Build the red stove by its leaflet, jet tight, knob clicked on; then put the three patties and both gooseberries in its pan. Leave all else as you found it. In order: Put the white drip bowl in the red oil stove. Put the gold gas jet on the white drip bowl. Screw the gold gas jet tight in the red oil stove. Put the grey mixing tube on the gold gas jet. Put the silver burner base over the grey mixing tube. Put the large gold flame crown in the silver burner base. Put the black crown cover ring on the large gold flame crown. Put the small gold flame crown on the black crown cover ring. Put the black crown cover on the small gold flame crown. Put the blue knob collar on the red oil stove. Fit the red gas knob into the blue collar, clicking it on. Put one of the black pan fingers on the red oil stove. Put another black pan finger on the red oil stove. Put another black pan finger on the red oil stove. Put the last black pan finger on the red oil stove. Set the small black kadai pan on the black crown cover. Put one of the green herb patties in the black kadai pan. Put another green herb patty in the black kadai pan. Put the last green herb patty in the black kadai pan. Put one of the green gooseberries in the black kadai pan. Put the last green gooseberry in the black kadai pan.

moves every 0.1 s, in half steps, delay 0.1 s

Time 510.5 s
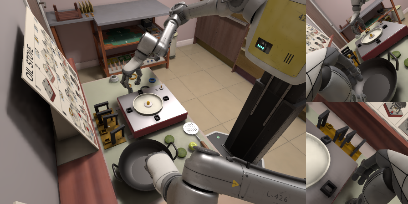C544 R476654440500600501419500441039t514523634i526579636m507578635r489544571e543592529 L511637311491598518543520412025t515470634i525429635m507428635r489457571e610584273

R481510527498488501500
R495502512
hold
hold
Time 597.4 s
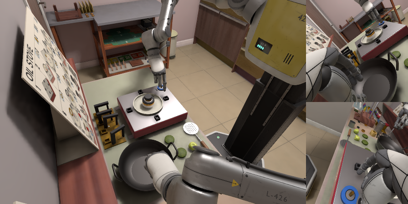C544 R516651442512599501519499402077t510497634i520606636m503576629r489543571e536559534 L511637311491598518543520412025t515470634i525429635m507428635r489457571e610584273

Rt500497499m504516500
hold
Rt500499500i501501500
R503496500500504500500t501506501i501494501m500493500
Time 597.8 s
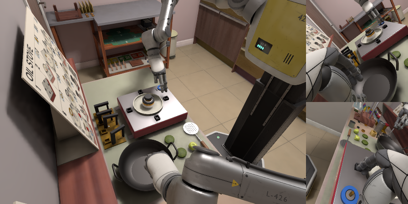C544 R516651442512599501519499402103t509490633i525612635m507611635r489543571e536559534 L511637311491598518543520412025t515470634i525429635m507428635r489457571e610584273

R503492503501510502500t501510501i500490501m500488500
R501490507500524503500t502511501i500488500m500488500
R500490513500538503500i500490500m500490500
R499490517501548504500i500490500m500491500
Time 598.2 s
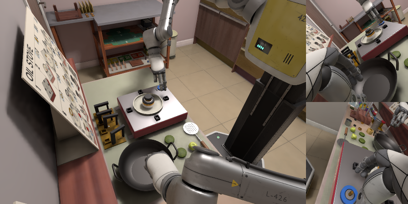C544 R515650442511599500510499401087t510498634i525602636m507601635r489543571e538557535 L511637311491598518543520412025t515470634i525429635m507428635r489457571e610584273

R500492518501554504500i500490500m500490500
R500494516500556506500t500501498i500489500m500489500
R503496516500556506500t501505499i500489500m500489500
R503498516501556504500t501509500i500495500m500495500
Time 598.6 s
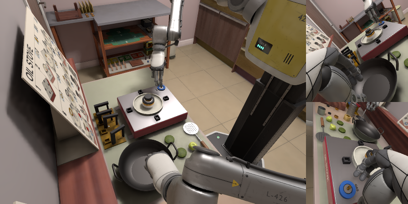C544 R515649446509600498473500404070t511502634i526589636m507589635r489543571e546554541 L511637311491598518543520412025t515470634i525429635m507428635r489457571e610584273

R500500516502556506500t502510500i500496500m500496500
R497502515502556506500t502511500
R497506518504558505500t501505500i500499500m500499500
R497512518504558505500t500507500i500495499m500495499r500500499
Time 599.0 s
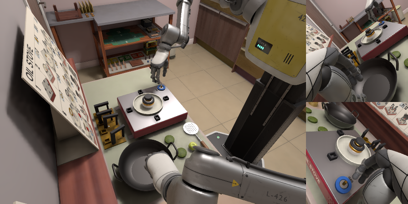C544 R514649449505600496437500422052t513513634i526582636m507582635r489543571e556564547 L511637311491598518543520412025t515470634i525429635m507428635r489457571e610584273

R497516518504558505500t500501500i500499500m500499500r500500501
R497516518505558503500t501503500r500500501
R499516517507556502500t500502500i500502500m500502500
R499514514504548502500
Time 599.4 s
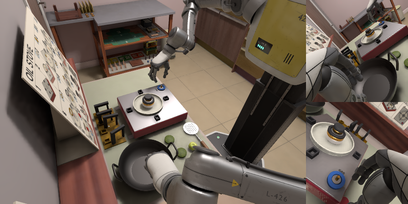C544 R513652453501600498411500455045t513518634i526580636m507580635r489543572e565581548 L511637311491598518543520412025t515470634i525429635m507428635r489457571e610584273

R501510510504536502500m500501500
R502506506504520502500
R501500502
hold
